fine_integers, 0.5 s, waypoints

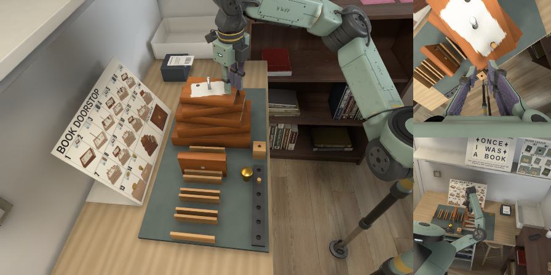R 680 -10 1106, 1 0 -100, -30 -95 0, 23. Base. Camera 424 522 1570, 37 -53 -76, -88 -47 -10
67969,-1024,110551,31053,-4725,131,2293,0,0,0

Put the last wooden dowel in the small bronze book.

55156,11023,102700,31396,-1427,126,2293,-2,-6,0
